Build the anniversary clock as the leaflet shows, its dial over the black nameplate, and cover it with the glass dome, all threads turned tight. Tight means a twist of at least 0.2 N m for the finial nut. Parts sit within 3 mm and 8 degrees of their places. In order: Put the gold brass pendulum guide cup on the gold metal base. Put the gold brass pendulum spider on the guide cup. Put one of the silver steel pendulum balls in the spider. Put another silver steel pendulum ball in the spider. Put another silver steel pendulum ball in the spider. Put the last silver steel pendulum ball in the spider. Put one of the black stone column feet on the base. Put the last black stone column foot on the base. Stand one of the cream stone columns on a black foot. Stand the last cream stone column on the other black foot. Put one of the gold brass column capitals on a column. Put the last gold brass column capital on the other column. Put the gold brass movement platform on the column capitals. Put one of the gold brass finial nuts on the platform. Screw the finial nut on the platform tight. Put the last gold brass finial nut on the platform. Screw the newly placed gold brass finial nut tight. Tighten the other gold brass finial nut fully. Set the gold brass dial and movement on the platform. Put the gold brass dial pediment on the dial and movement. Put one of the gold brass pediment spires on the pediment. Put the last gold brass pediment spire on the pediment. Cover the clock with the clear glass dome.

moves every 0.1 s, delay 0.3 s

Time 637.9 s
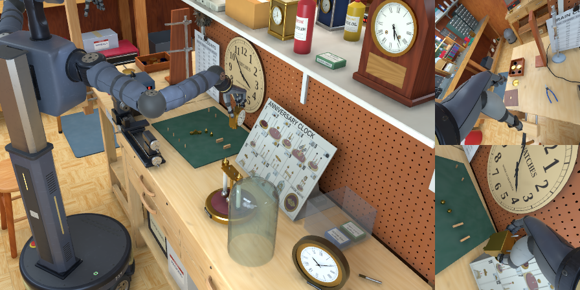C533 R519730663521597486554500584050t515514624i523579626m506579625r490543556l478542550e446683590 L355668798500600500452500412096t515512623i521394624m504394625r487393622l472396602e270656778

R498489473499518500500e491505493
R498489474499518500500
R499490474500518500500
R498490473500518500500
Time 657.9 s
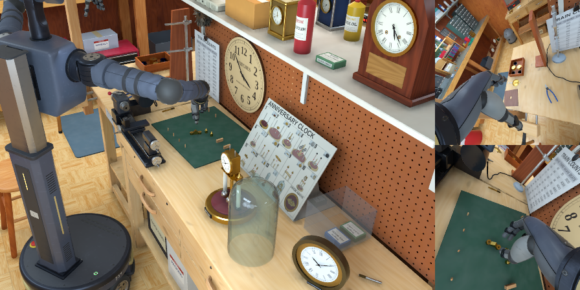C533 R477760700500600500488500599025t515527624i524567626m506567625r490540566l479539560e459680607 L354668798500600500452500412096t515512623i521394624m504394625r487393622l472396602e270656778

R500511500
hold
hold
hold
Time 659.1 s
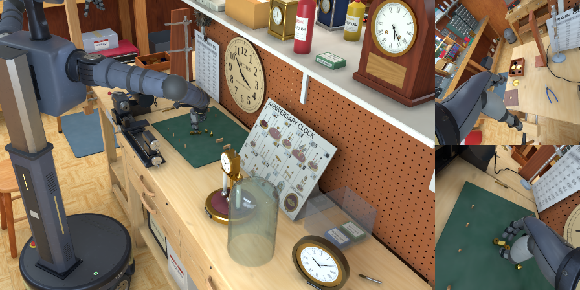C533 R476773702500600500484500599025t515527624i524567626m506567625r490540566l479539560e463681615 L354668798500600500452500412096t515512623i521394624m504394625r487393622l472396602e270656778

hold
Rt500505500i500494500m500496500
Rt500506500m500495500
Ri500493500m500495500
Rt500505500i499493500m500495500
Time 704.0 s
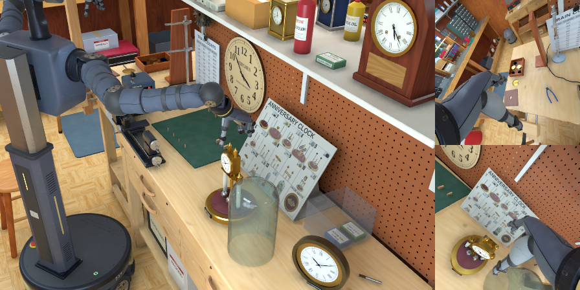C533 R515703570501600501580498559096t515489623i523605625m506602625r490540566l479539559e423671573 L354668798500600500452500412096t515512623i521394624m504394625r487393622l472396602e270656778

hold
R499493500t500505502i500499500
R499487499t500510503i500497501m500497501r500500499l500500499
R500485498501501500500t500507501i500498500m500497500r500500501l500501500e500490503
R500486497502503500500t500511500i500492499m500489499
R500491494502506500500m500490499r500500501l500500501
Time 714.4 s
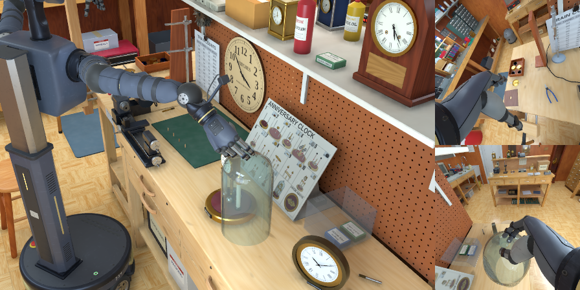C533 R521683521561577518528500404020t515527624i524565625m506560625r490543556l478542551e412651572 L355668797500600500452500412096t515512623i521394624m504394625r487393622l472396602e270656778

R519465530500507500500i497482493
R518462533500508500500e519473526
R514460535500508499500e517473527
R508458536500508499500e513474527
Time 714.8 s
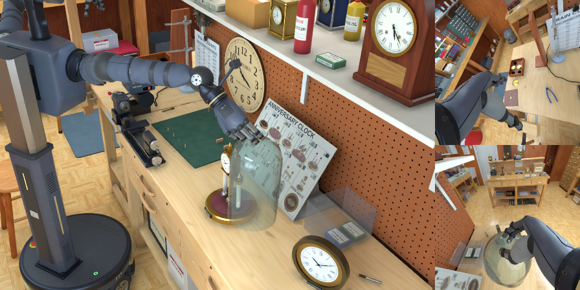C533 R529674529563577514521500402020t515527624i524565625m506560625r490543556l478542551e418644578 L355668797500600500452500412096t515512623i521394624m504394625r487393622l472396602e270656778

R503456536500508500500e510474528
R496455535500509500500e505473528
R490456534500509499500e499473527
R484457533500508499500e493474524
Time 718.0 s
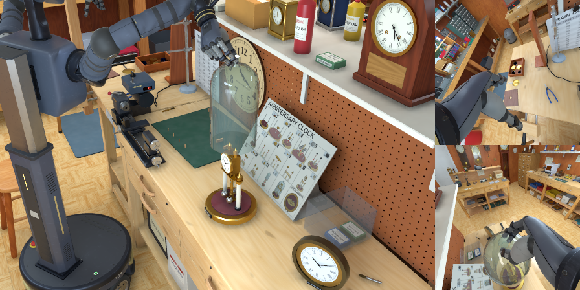C533 R512638575563577485477500403020t514528624i524565625m506561625r490543556l478542551e415630586 L355668798500600500452500412096t515512623i521394624m504394625r487393622l472396602e270656778

R497514501e500511493
R498520501e498510492
R498527501e497511491
R498531501e497513491
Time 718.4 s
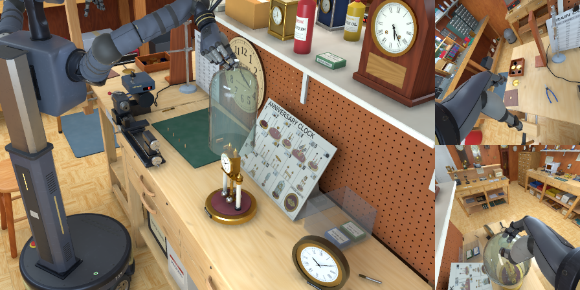C533 R512642575562577486477501403020t515527624i524565625m506560625r490543556l478542551e416634583 L355668797500600500452500412096t515512623i521394624m504394625r487393622l472396602e270656778

R498533501e498513492
R498533501501500500500e497513492
R497533501e497512493
R497533500e498511494
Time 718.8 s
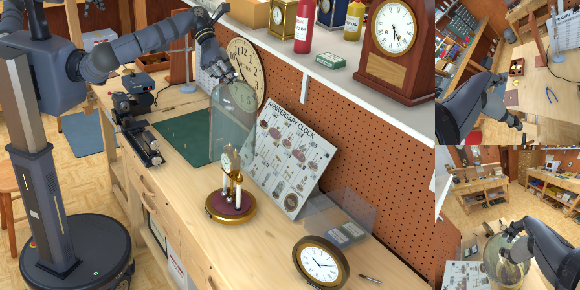C533 R512654575562577486477500403020t515527624i524565625m506560625r490543556l478542551e416639579 L355668797500600500452500412096t515512623i521394624m504394625r487393622l472396602e270656778

R497533500e499511494
R497533501e500510495
R498532501e501509497
R498530501
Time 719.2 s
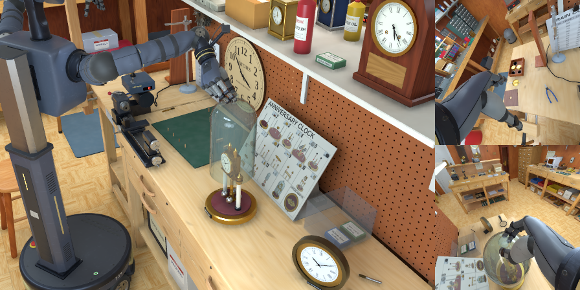C533 R512671575562577486477501403020t515527624i524565625m506560625r490543556l478542551e414645576 L355668797500600500452500412096t515512623i521394624m504394625r487393622l472396602e270656778

R497524501
R497518501
R498514501
R498512501
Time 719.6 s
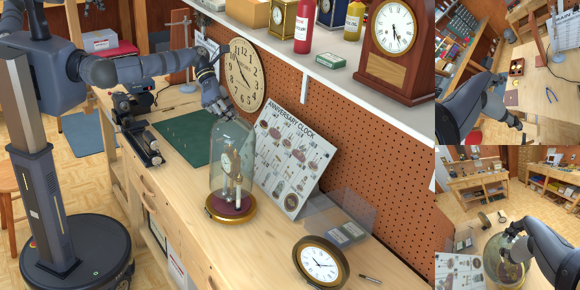C533 R512688575562577486477501403020t515527624i524565625m506560625r490543556l478542551e415651574 L355668797500600500452500412096t515512623i521394624m504394625r487393622l472396602e270656778

R498510501
R498508501
R498503500
R497499500t505533487i497481493m499487494
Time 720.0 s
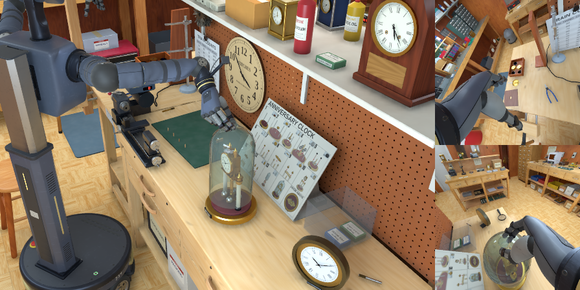C533 R512695575562577486477501403020t515527624i524565625m506560625r490543556l478542551e415652573 L355668797500600500452500412096t515512623i521394624m504394625r487393622l472396602e270656778

hold
hold
R498496501
hold
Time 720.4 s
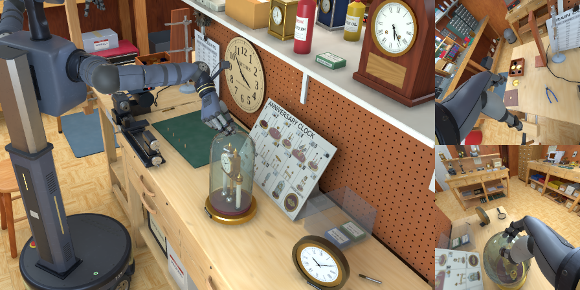C533 R512698575562577487477501403020t515527624i524565625m506560625r490543556l478542551e416653573 L355668797500600500452500412096t515512623i521394624m504394625r487393622l472396602e270656778

hold
R499497500
hold
hold
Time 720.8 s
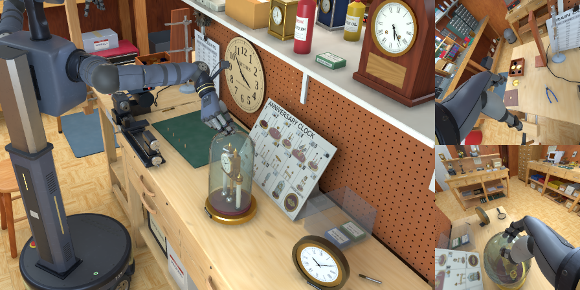C533 R512698575562577486477501403020t515527624i523565625m505560625r490543556l478542551e416653573 L355668797500600500452500412096t515512623i521394624m504394625r487393622l472396602e270656778

hold
R499498500
R500499499
R500499499
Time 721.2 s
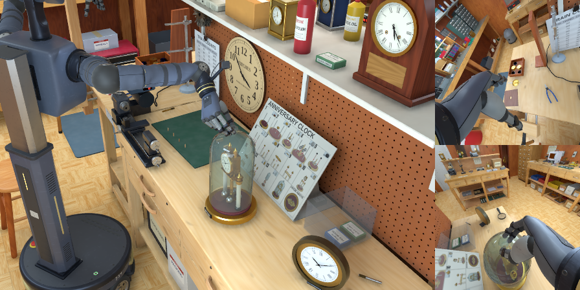C533 R512698575562577486477501403020t515527624i523565625m505560625r490543556l478542551e416653573 L355668797500600500452500412096t515512623i521394624m504394625r487393622l472396602e270656778

hold
hold
R498496501
hold
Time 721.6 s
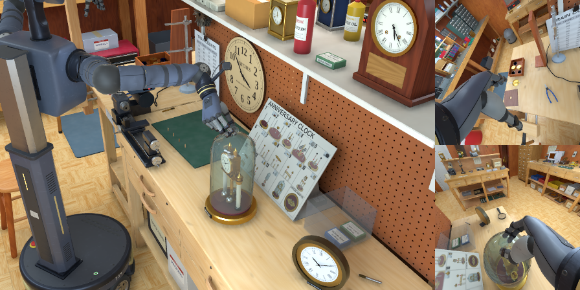C533 R513699574562577486477501403020t514527624i523565625m505560625r490543556l478542551e416653573 L355668797500600500452500412096t515512623i521394624m504394625r487393622l472396602e270656778

hold
R497497501
R497498501
R497498501
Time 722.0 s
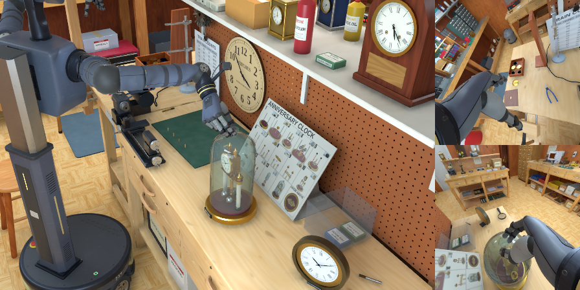C533 R513699574562577486477501403020t514527624i523565625m505560625r490543556l478542551e416653573 L355668797500600500452500412096t515512623i521394624m504394625r487393622l472396602e270656778

R497499501
R498500501
R498501501
R498501501
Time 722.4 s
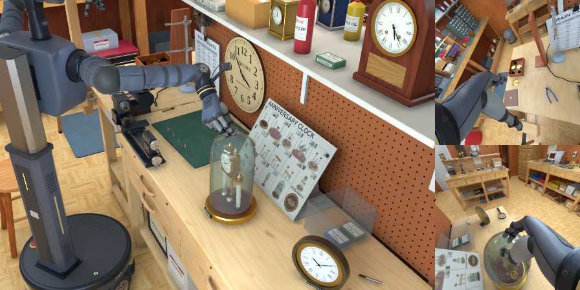C533 R512699575562577486477501403020t514527624i523565625m505560625r490543556l478542551e416653573 L355668797500600500452500412096t515512623i521394624m504394625r487393622l472396602e270656778

R498501501
R498500500
R498500500
R498500501
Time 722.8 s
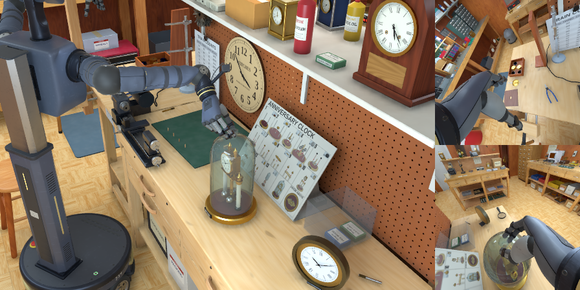C533 R512701575562577486477501403020t514527624i523565625m505560625r490543556l478542551e416654573 L355668797500600500452500412096t515512623i521394624m504394625r487393622l472396602e270656778

R498501501
R498502501
hold
R499498500500500500500
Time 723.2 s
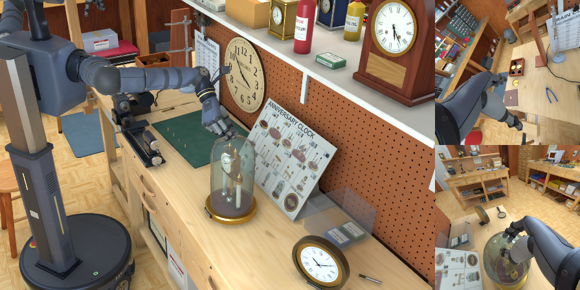C533 R512702575562577486477501403020t515527624i523565625m506560625r490543556l478542551e417654573 L355668798500600500452500412096t515512623i521394624m504394625r487393622l472396602e270656778

hold
hold
hold
hold
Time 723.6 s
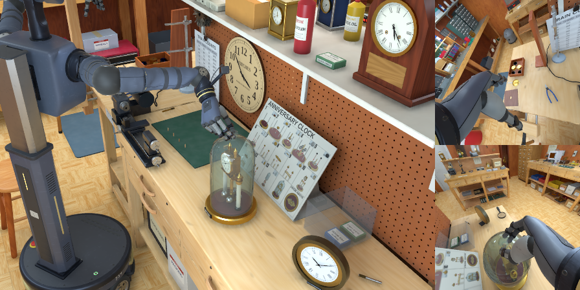C533 R512702575562577486477501403020t515527624i523565625m506560625r490543556l478542551e416654573 L355668798500600500452500412096t515512623i521394624m504394625r487393622l472396602e270656778

hold
R500500500t503525491i498486495m500491496
Rt501509498i499495499m500497499
Rt500499500i500501500m500501500
Rt500498500i500502500m500502500
Rt500497500i500503500m500503500
Rt500497500i500504500m500504500
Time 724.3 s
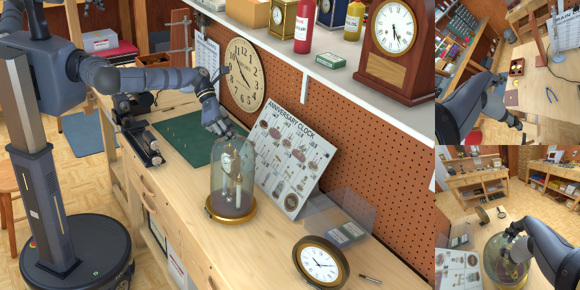C533 R512702575562577486477501403021t515527624i523565625m506560625r490543556l478542551e417654573 L354668798500600500452500412096t515512623i521394624m504394625r487393622l472396602e270656778

Rt500494500i500508500m500512500r500498503l500498504
Rt500496500i500505500m501513500r500496505l500499503
Rt500498500i500502500m501509500r500499505l501498506
Rm501502500r500499503l501500503
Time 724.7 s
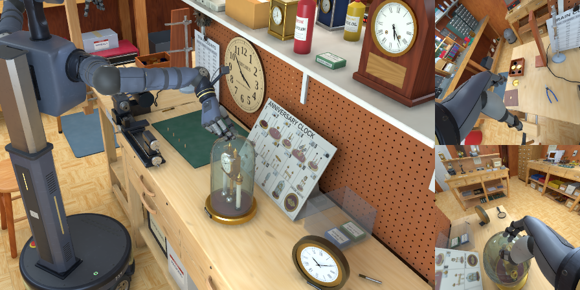C533 R512703575562577486477501403029t515523624i523570626m505564625r490543556l478542551e417654573 L354668798500600500452500412096t515512623i521394624m504394625r487393622l472396602e270656778

Rm500498500r500500502l500500503
Rr500500502l500500502
Rr500500502
Rr500500502
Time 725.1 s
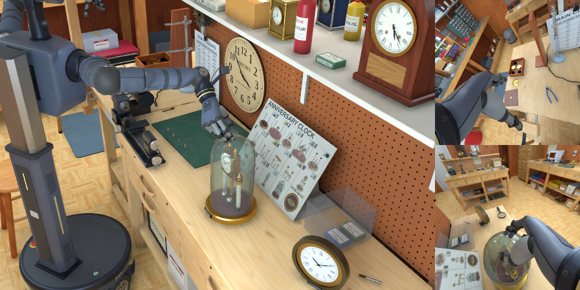C533 R512703575562577486477501403039t514520624i523573626m506575625r490541561l479540556e417654573 L354668798500600500452500412096t515512623i521394624m504394625r487393622l472396602e270656778

R499498500r500500502l501500501
R499492500r500500502
R500485500t501501500r500500502
R500477500l500499501
R500473500
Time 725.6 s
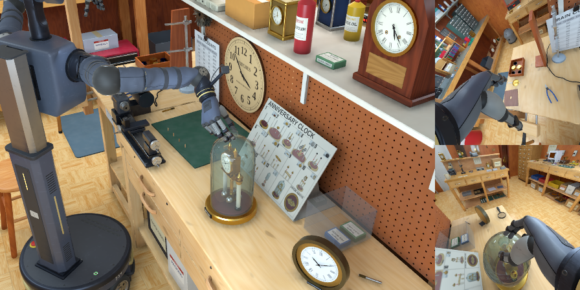C533 R512701575562577486477501403038t514520624i523573626m506573625r490541565l479540559e416654573 L355668798500600500452500412096t515512623i521394624m504394625r487393622l472396602e270656778

R500474500
R500479501
R500488500
hold
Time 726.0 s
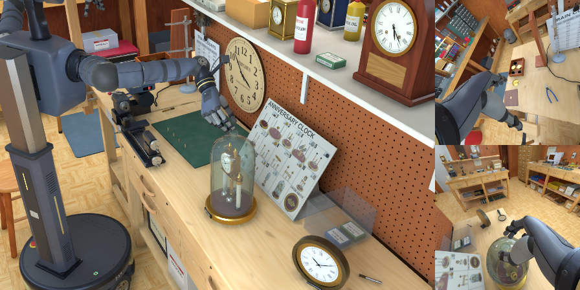C533 R512690575562577486477501403037t515521624i523573626m506573625r490540566l479539560e415651574 L354668798500600500452500412096t515512623i521394624m504394625r487393622l472396602e270656778

hold
hold
hold
hold
R500501500
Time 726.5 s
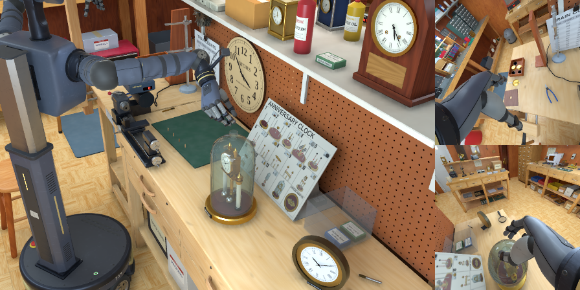C533 R512687575562577486477501403037t515521624i523573626m506573625r490540566l479539560e415650574 L354668798500600500452500412096t515512623i521394624m504394625r487393622l472396602e270656778

R501502500
hold
hold
hold
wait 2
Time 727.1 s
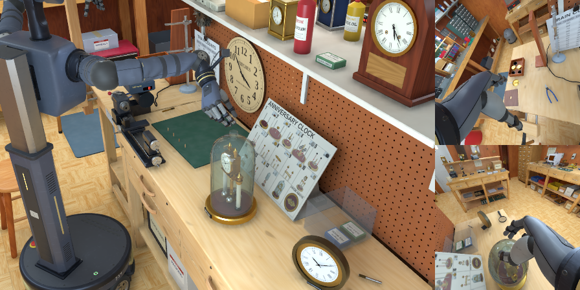C533 R512688575562577486477501403037t515521624i523573626m506573625r490540566l479539560e415651574 L354668798500600500452500412096t515512623i521394624m504394625r487393622l472396602e270656778

hold
hold
hold
hold
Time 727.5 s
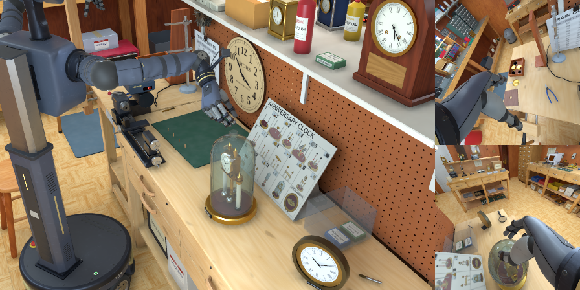C533 R512688575562577486477501403037t515521624i523573626m506573625r490540566l479539560e415651574 L354668798500600500452500412096t515512623i521394624m504394625r487393622l472396602e270656778

hold
hold
hold
hold
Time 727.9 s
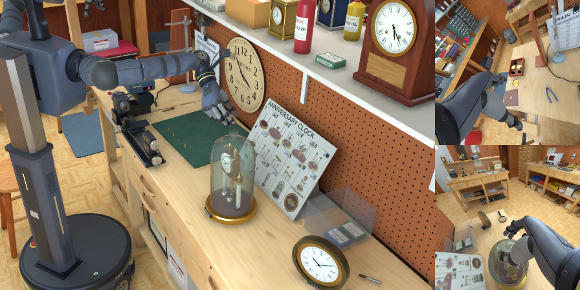C533 R512688575562577486477501403037t515521624i523573626m506573625r490540566l479539560e415651574 L354668798500600500452500412096t515512623i521394624m504394625r487393622l472396602e270656778

done
